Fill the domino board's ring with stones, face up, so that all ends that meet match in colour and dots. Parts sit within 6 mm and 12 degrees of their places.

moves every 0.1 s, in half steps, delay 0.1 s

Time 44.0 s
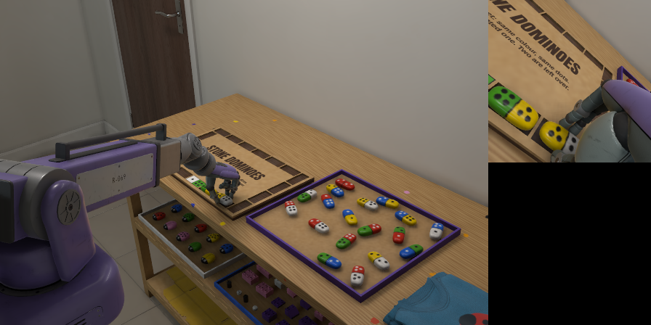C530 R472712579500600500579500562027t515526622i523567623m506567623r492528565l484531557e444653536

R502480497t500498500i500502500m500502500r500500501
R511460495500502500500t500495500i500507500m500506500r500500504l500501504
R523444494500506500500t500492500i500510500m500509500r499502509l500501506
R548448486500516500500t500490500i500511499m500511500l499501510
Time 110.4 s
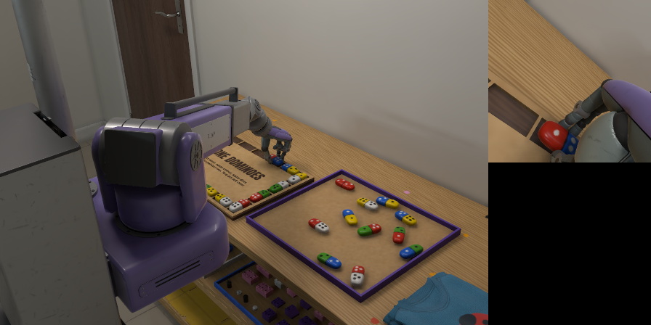C530 R511712631500600500581500559025t515525622i524564623m507564623r492528564l483531556e484654588

R500496500r499500500
R501490498t500500499i500501500r499500500
R502480496t500499500i500501500m500501500r500500499
R506460489500504500500t500497500i500505500m500505500r500500503l500499504
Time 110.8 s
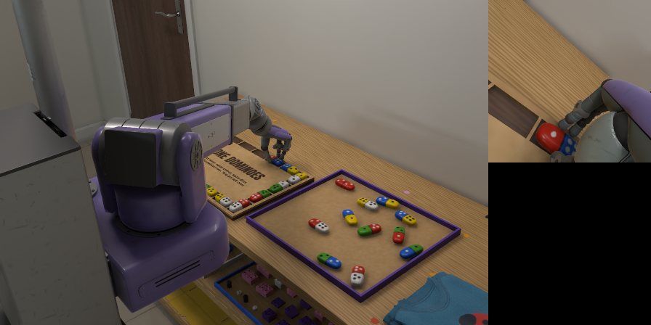C530 R511711631500600500581500559027t515524622i524565623m506565622r492528565l483531556e484654589

R514442478500506500500t500494500i500510500m500509500r500501506l499500505
R531446455500512500500t500492500i500512500m500511500l499501510
R548462433502518501500t500490500i500512499m500511500l500500506
R564480407500524500500t500492500i500508499m500509500r500501503l500500503
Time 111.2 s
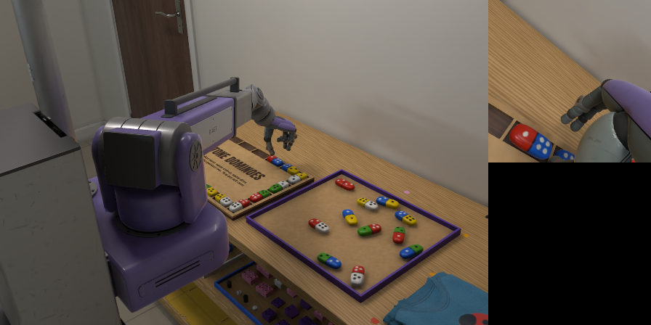C530 R516701625500600500585500553044t515517622i524576624m507575623r492529571l482531563e486645585

R575492393500528500500t500496500r500501503l500500505
R581498385500530500500t500499500i500502500r500501503l500501506
R584500384498532499500t500501500r500501503
R584500384498532499500r499501503
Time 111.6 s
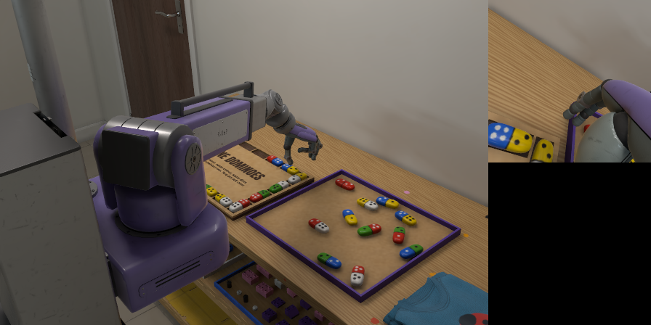C530 R529700606499600501593500538056t515512622i524582623m507582623r492530575l482531568e496643569

R584500384498532499500l500501502
R585500382498532499500
R584498384499532497500
R584500384499532497500
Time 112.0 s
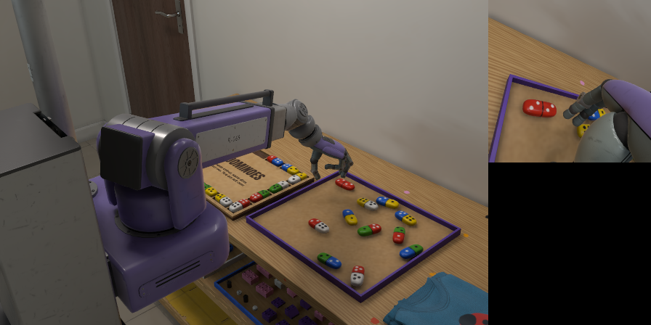C530 R549700579499600501599501513055t515512622i524583623m507583623r491531578l481532571e507643553

R582504383498532499500
R584510384498532499500
R585514382498532499500
R583518386498532499500
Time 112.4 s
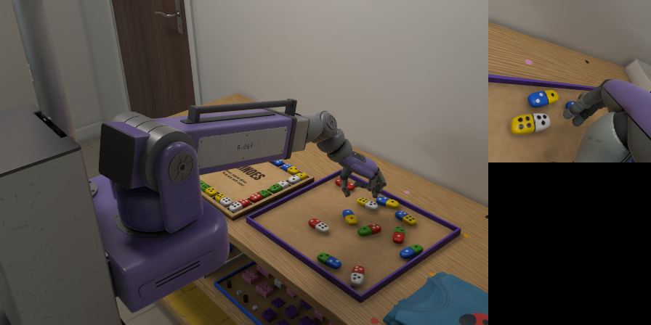C530 R566701555500600501600501490055t515512622i524583623m507583623r491531578l481532571e520643538

R577522392498530499500
R565520410498524499500
R549516431498518499500
R529510459498512499500
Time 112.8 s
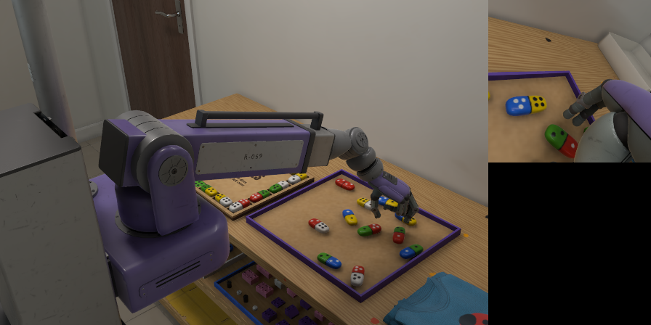C530 R580705536499600501596501473055t515512622i524583623m507583623r491531578l481532571e533647525

R516506479
hold
hold
hold
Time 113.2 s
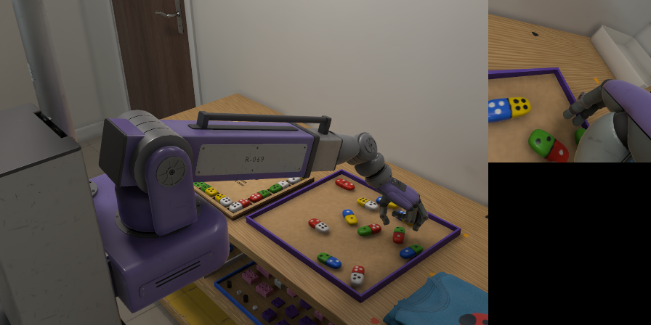C530 R584706530499600500595501468055t515512622i524583623m507583623r491531578l481532571e537648522

hold
hold
R498500499
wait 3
R499508497501502498500t500503500i500496500m500497500
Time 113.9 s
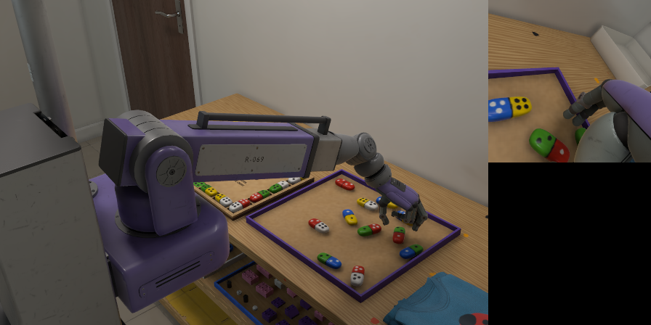C530 R584707530500600500595500468055t515512622i524583623m507583623r491531578l481532571e536648523

R499518497t500507500i500493500m500493500
R500526500500502500500t500510500i500490500m500490500
R500530500500502500500t500510500i500489500m500489500
R499528497500502500500i500489500m500489500
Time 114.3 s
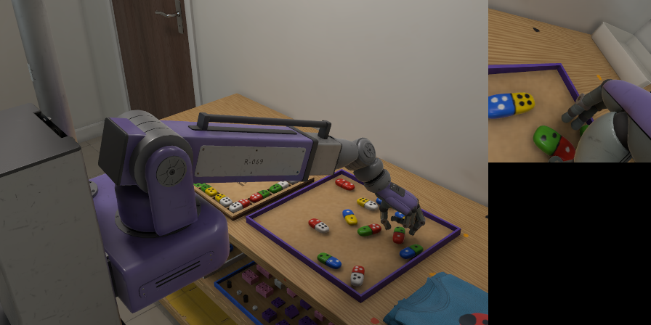C530 R584710530500600500594500467043t515518622i524576623m507576623r491531578l481532571e536651523

R499520497i500495500m500495500
R501510498t500504500i500495500m500495500
hold
Rt500501500i500499500m500499500
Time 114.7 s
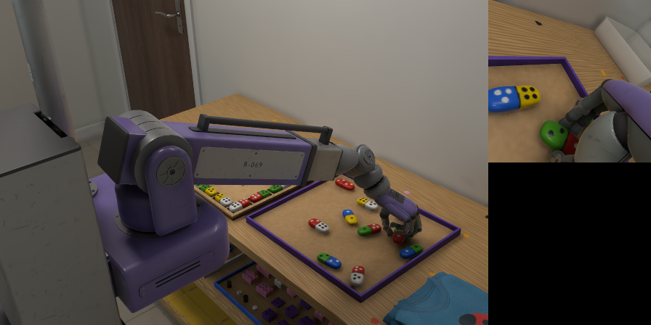C530 R584715530500600500594500466027t515525622i524566623m507566623r491531578l481532571e537655523

Rt501506498i499497499m500498499r500499498l501500499
R498500499t501511497i499495499m499496498r501499496l502499496
Rt501512496i499494499m499495498
Rt501512497i499493499m500493498r500499496l502500496
R501494498i499492498m500493498r500499496l502500496
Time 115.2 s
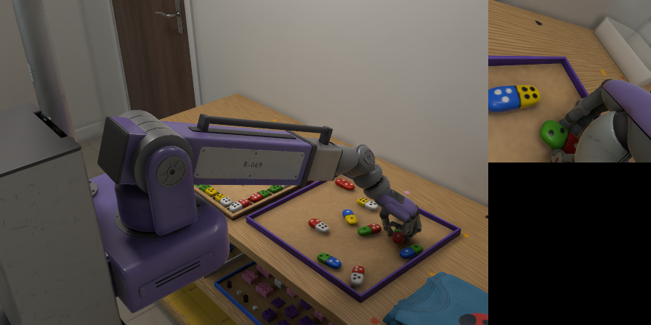C530 R584715530500600500594500466025t515526622i524566623m506566623r492531575l482531567e537655523

R501488498r500499496l502500496
R496472503500498500500r500499496l501499496
R491452509500496500500t501513496i499494499m500495498r500499496l501499496
R482438524500488500500
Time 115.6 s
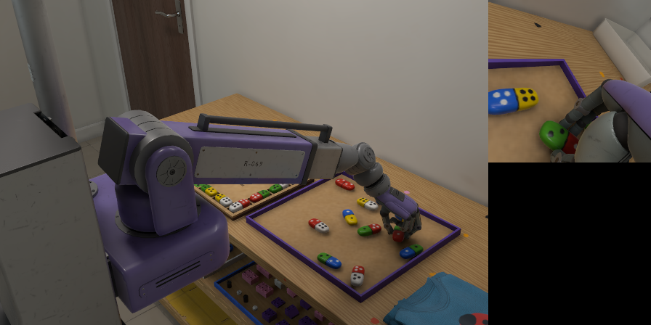C530 R583712531500600500594500466024t515526622i523565623m506565623r492529571l484531562e536653523

R469440545500478500500r500499496l500500497
R453452570500466500500
R438474589500456500500m499494498r500500496
R430490603502450501500
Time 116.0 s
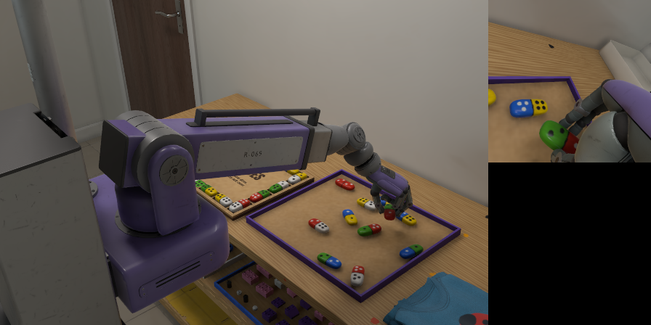C530 R577701540500600500598500481024t515526622i523566623m507566623r492528567l483530558e530643527

R426498606502448501500r500500497l500501499
R425500609502446501500
R425502609502446501500
R427504608502448501500
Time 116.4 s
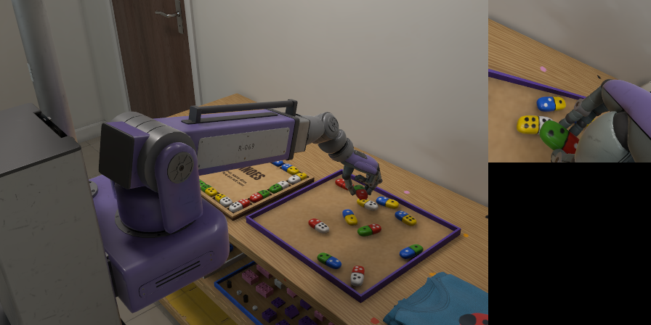C530 R562700562501600499598500517024t515526622i523566623m506566623r492528565l483531557e518642536

R430508603502450501500
R438512589502456501500
R452512567502464501500
R468508546502476501500t500512497r499501498
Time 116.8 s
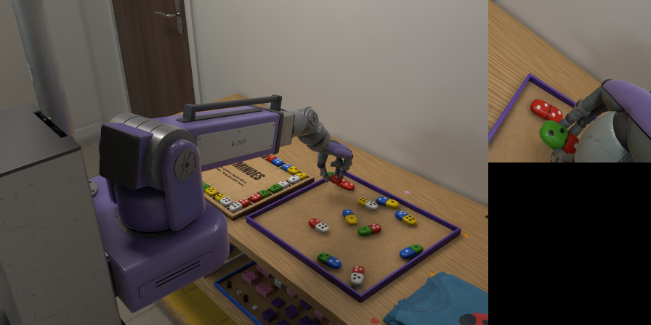C530 R548701583501600499587500550024t515526622i523566623m506566623r492528564l483531557e511644547

R485504524504488502500
R493502510502494501500
hold
R500498500502500501500
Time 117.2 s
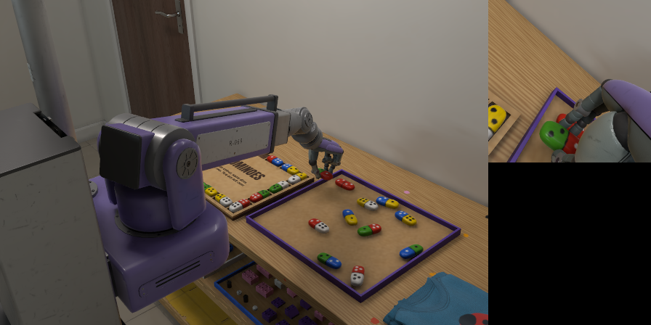C530 R543703590501600500580500560024t514526622i523565623m506566623r492529564l483531556e509645550

R501498498
hold
hold
hold
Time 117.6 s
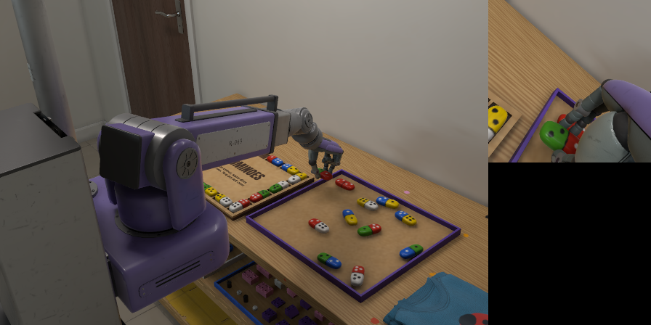C530 R543703590500600500580500560024t514526622i523565623m506566623r492529564l483531556e509645550

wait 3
B500503500
B500511500
R499498497 B499523500
B499536500
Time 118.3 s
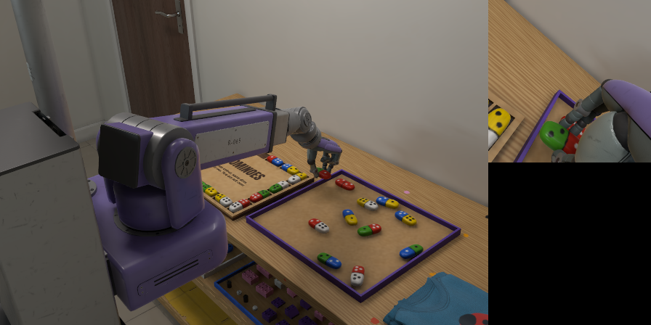C530 R542703592500600501580500560024t514526622i523565623m506566623r492529564l483531556e508645552

B499546500
B499554500
B499559500
B499563499
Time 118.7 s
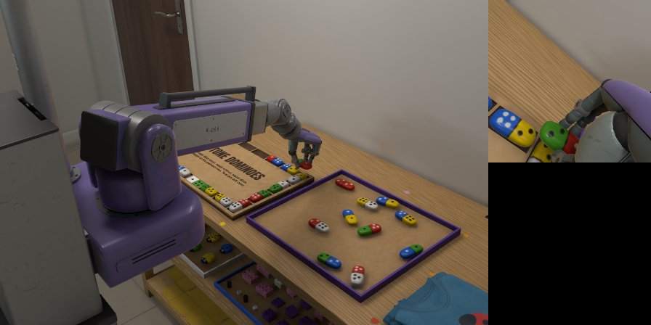C530 R528703609500600501580500560024t514526622i523565623m506566623r492529564l483531556e496645566

R500498500 B499564499
B499562500
B499558500
B499551500
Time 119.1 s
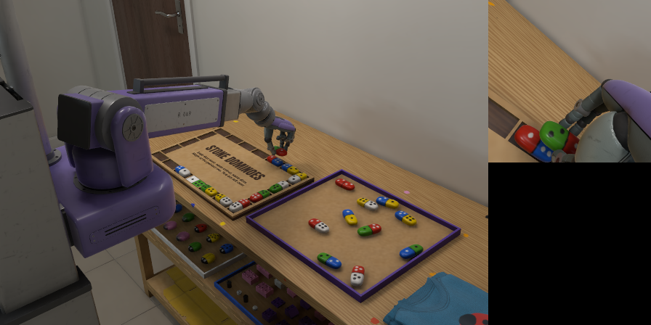C530 R512703631500600500580500560024t514526622i523565623m506566623r492529564l483531556e480645588

B499542500
B499532500
B500521500
B500509500
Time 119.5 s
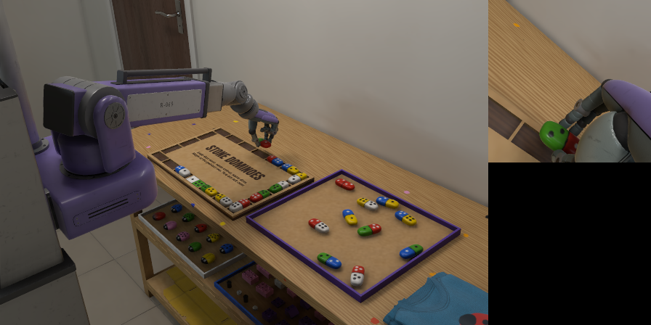C530 R502703643500600500580500560024t514526622i523565623m506566623r492529564l483531556e468645603

hold
hold
hold
hold
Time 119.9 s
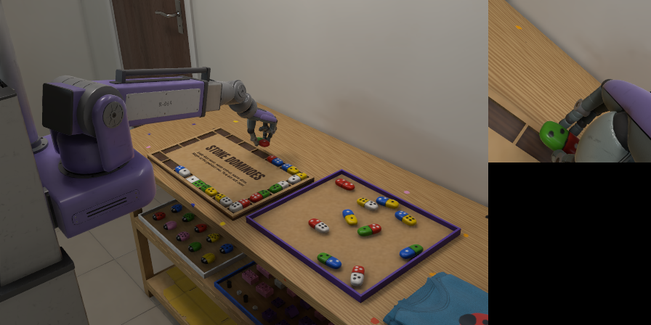C530 R501703644500600501580500560024t514526622i523565623m506566623r492529564l483531556e467645605

R498506499
R498512499
R496520503
R495526504
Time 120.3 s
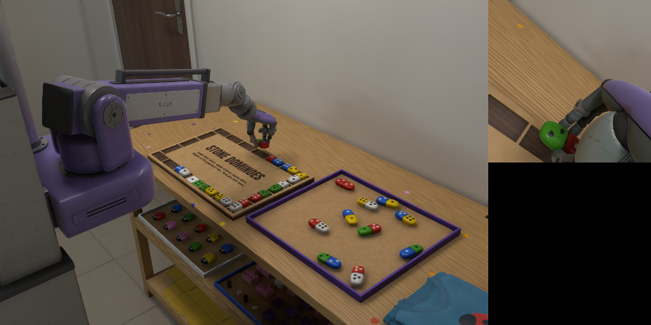C530 R500705645500600500580499560024t514526622i523565623m506566623r492529564l483531556e467646605

R497530501
R498526499
R501518498
R501512498
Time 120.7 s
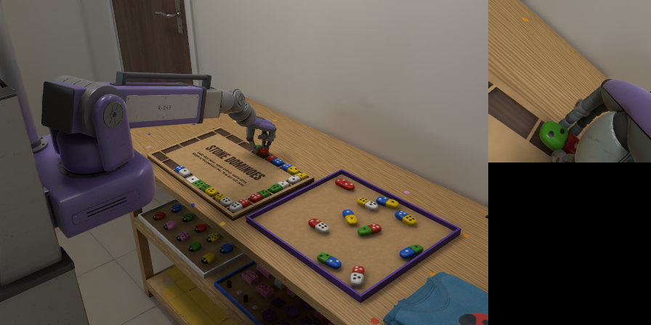C530 R500711646500600500580500560024t514526622i523565623m506566623r492529564l483531556e466651606

hold
hold
R499498497
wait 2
Rt501506498i500496499m500497499r500500499
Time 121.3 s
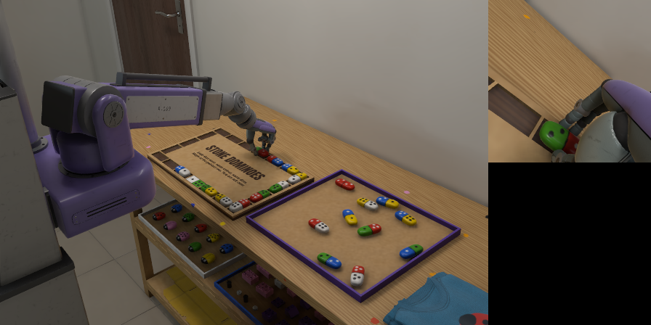C530 R500712646500600500580500560024t514526622i523565623m506566623r492529564l483531556e466653606

R500498500t500501500i500501500m500501500r500500501
Rt500499500r499500500
R500496500m500501500r500500499
R499490497t500499500i500501500m500501500r500500499
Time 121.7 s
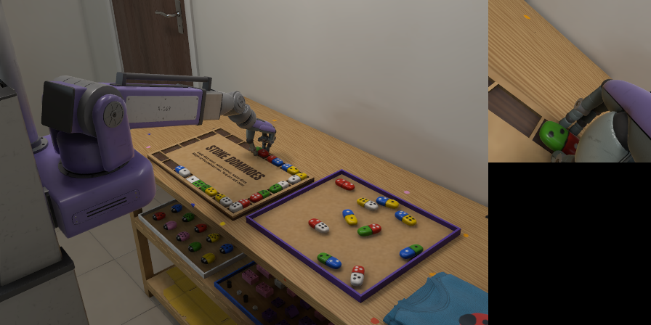C530 R500712646500600500580500560027t514525622i523567623m506567623r492529564l483531556e466653606

R500480496t500498500i500502500m500502500r500501500l500500501
R504462489499506502500t500495500i500507500m500506500r500501504l500501504
R506446476499514502500t501493500i500509500m500508500r500501506l500500508
R511448454500528500500t501496500r500500504l500500510
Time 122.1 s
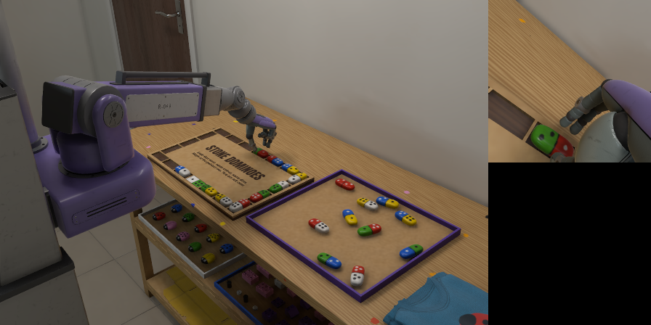C530 R500707645500600500582500558034t514522622i523571623m506571623r492529567l482532559e466650606

R519460428500544500500r500500506l500500506
R526478405500560500500r500500505l500501504
R532492387498572499500r499500504
R536500376498578499500r499501503l500501502
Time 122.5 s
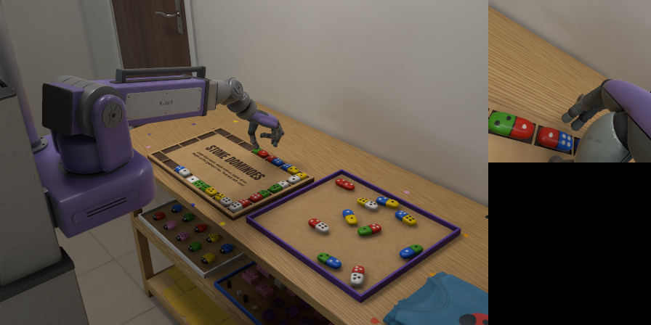C530 R504700629499600501596500526042t515519622i523576623m506576623r492530574l482532566e465642599

R537500370498582499500l500501502
R537500370498582499500r500501502
R536500371498582499500r500501502
R535500373498582499500l500500501
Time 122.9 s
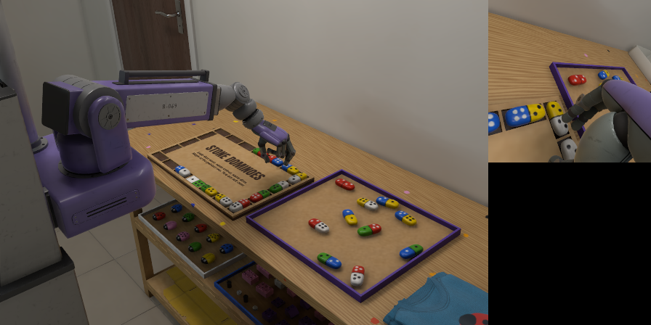C530 R512700602500600501595501469042t515519622i523576623m506576623r491531577l482533568e468642590

R536498371497582501500l501500502
R537498370497582501500
R535500373497582501500
R534502370497582501500l500500501
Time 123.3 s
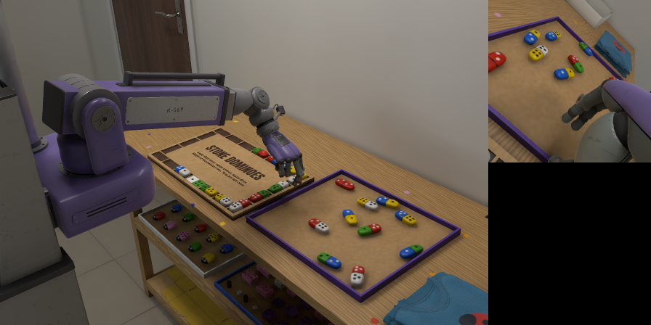C530 R519699576500600501562501422042t515519622i523576623m506576623r491531579l482533570e478642581

R536504371497582501500
R537506370497582501500
R536510371497582501500
R536514371497582501500
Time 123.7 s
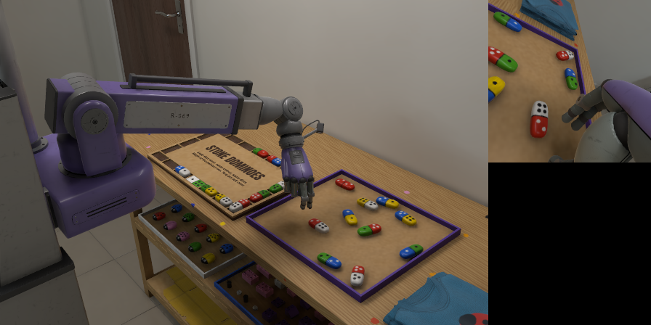C530 R526700550500600501509501400042t515519622i523576623m506576623r491531579l482532570e496643568

R536518371497582501500
R536520376497580501500
R533518386497574501500
R527516403498560499500
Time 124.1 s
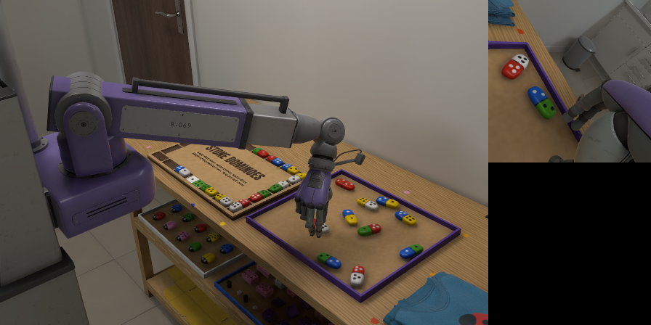C530 R534704524500600501453501412042t515519622i523576623m506576623r491531579l482532570e517646548

R519512428500544500500
R510508456500528500500
R505504478497514501500
R502502492
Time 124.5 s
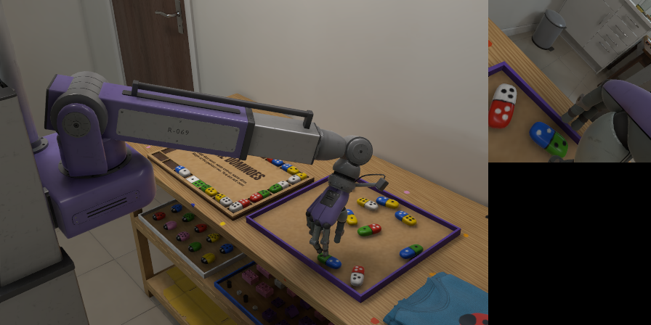C530 R537706511500600501430500429042t515519622i523576623m506576623r491531579l482532570e530649531

hold
hold
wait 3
R499498502
hold
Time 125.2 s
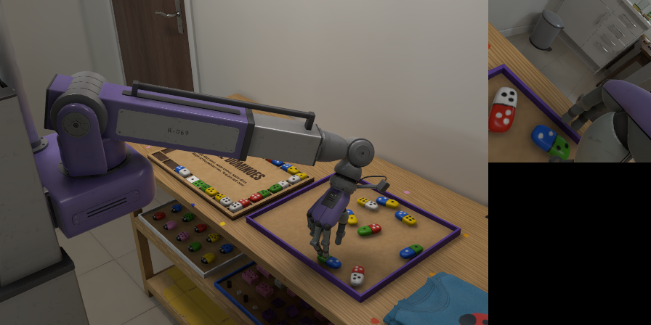C530 R537706510500600499429499430042t515519622i523576623m506576623r491531579l482532570e531649530

hold
R498500499
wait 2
R501512498501502498500
R501524498
R499528497
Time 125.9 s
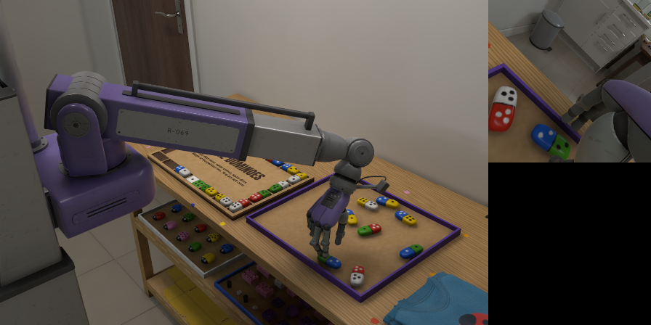C530 R537707510500600500429500430042t515519622i523576623m506576623r491531579l482532570e531650530

R499526497
R501518498
R500512500
R503504504
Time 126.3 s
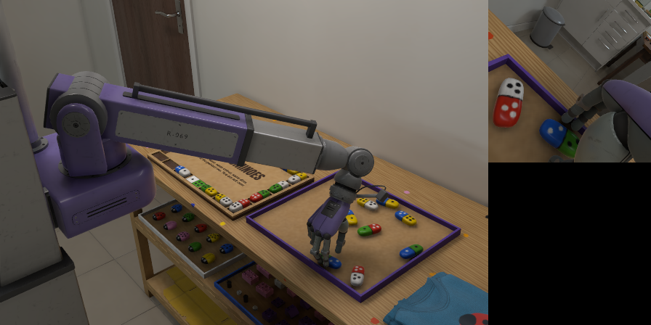C530 R538713510501600500428500430042t515519622i523576623m506576623r491531579l482532570e531655530

R504500505
R506498506
R506498506
R504498505
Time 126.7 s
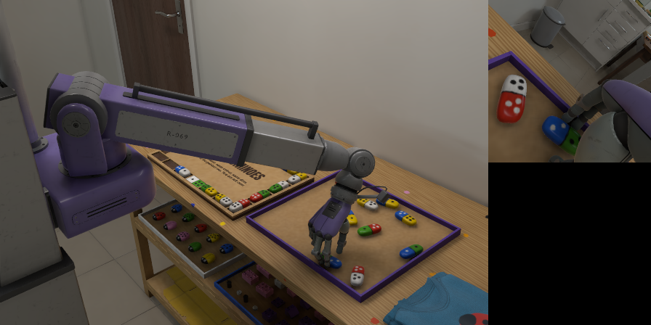C530 R538714510501600500428500430042t515519622i523576623m506576623r491531579l482532570e532655531

hold
R495500497
R492498493
R494498494
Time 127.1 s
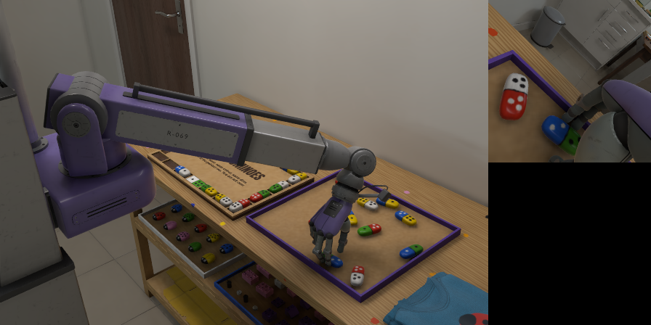C530 R539714511501600500428500430042t515519622i523576623m506576623r491531579l482532570e532655531

hold
hold
R498502499500504500500
R499504497500506500500
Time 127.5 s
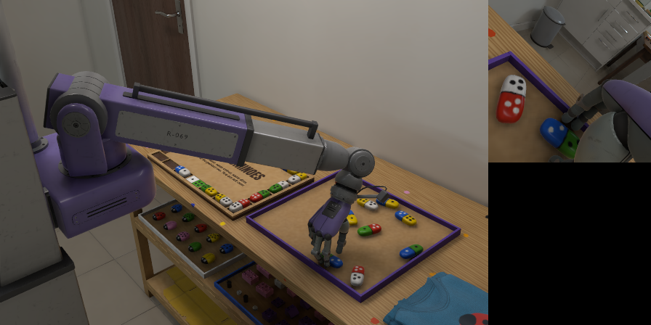C530 R538714510501600500428500430042t515519622i523576623m506576623r491531579l482532570e531655531

R501504498
R500502500
hold
hold
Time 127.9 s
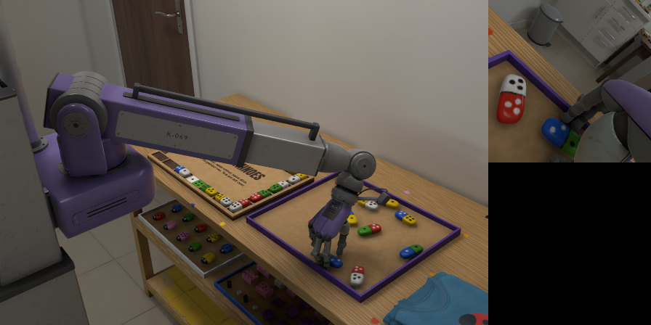C530 R538714510500600500427500432042t515519622i523576623m506576623r491531579l482532570e532656530

hold
R500500500t500504500i500496500m500497500
Rt500507500i500492500m500493500
Rt500510500i500489500m500490500
R498500499t500504500i500493500m500495500
Rt500504500i500495500m500495500
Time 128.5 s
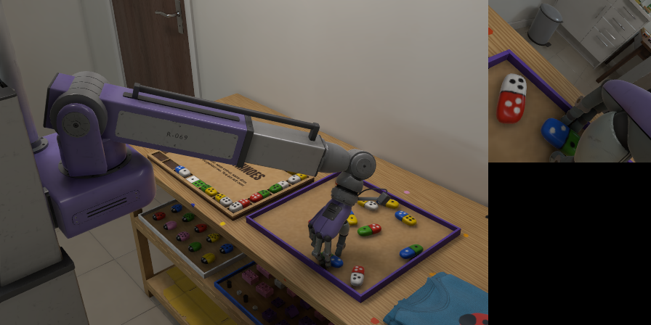C530 R538715510500600500427500432033t515524622i523571623m506571623r491531579l482532570e532656530

Rt500502499i500496499m500499499r500500499
Rt501508498i500495499m500497499r500499497l501499498
Rt501512496i499493498m500495498r500499496l501499496
Rt501512496r500499496l502499496
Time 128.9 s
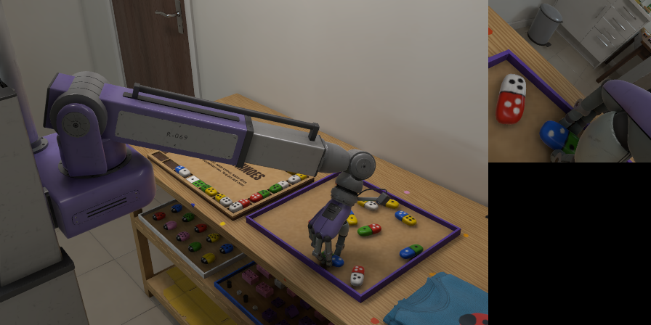C530 R538715510501600500427500432026t515526622i524566623m506567623r491531578l482532570e532656530

R500496500t501512496i499492498m500494498r500499496l502499496
R500488500i499492499r500499496l501500496
R498472504500498500500r500499496l501499496
R494450511500492500500t502512497r500499496l501499496
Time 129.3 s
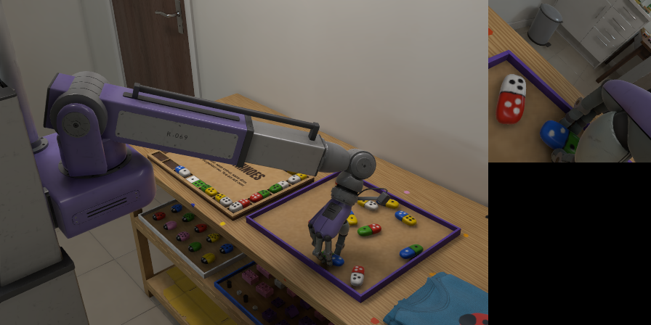C530 R538714510500600500427500432024t515527621i524566623m506567623r491530574l483531564e532656530

R488438530500482500500r500499496l501500496
R479438555500468500500
R472456580500454500500r500499496l500500498
R466476604500440500500r500499496l500500498
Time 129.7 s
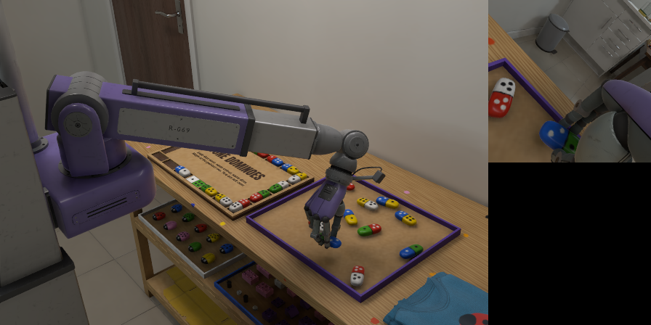C530 R536703517501600500436500423024t515527622i524566623m506567623r492529570l484531559e527646537

R460490619500430500500
R457498625502426501500r500500497
R456500626502426501500
R458500627502426501500
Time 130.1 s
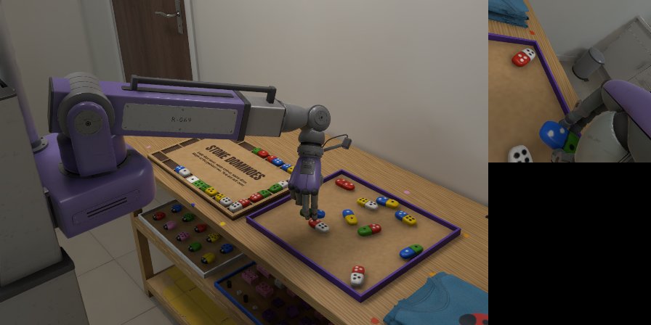C530 R528700540500600500479500402024t515527622i524566623m506566623r492528566l484531557e508643559

R458498627500426500500r500501497
R458498627502426501500
R458500627502426501500
R459500626503424499500
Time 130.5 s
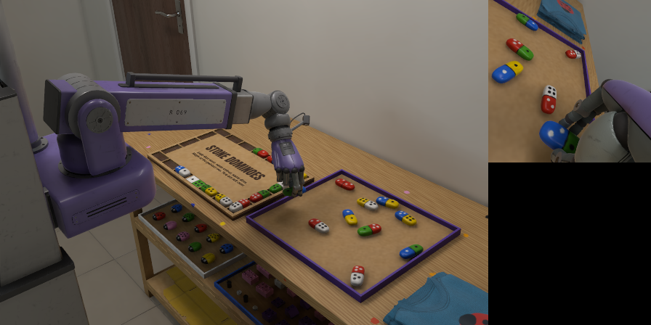C530 R519699567500600499532499405024t515527622i524566623m506566623r492528565l484531556e487642579

R458500627503424499500
R457500625504426502500
R459500626504426502500
R459500626502424501500
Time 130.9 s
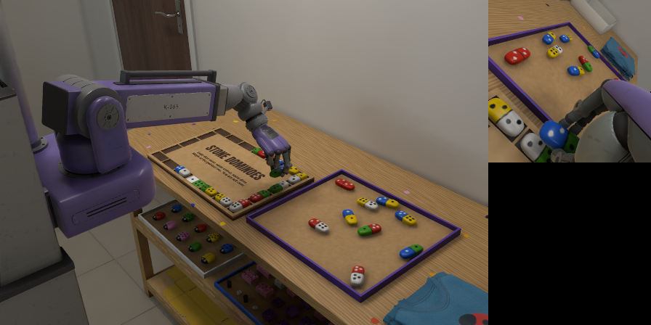C530 R512700591501600499572499431024t515527622i524566623m506566623r492529565l484531556e471642591

R459504626502424501500
R460508628504424502500
R460510628504426502500
R460512628504426500500
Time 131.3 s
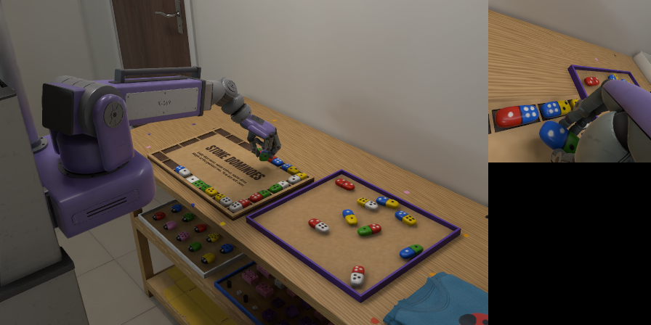C530 R503700617500600498598499479024t515527622i524566623m506566623r492529565l484531556e460643602

R460514624504426500500
R464514617504430502500
R469512604502438501500
R477510581504452502500
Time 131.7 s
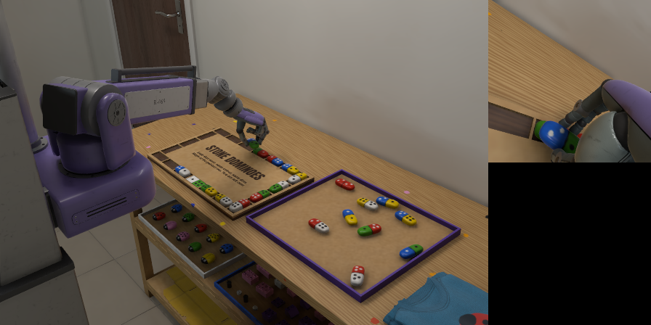C530 R493704647500600499593500537024t515527622i524566623m506566623r492529565l484531556e457646612

R485506553504468502500
R494504528504482502500
R499500511
R502498501502498501500
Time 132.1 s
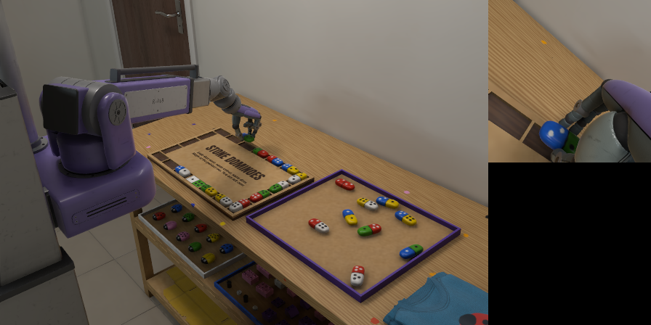C530 R489706660500600499580500560024t515527622i524566623m506566623r492529565l484531556e458648619

hold
hold
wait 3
R502498496
hold
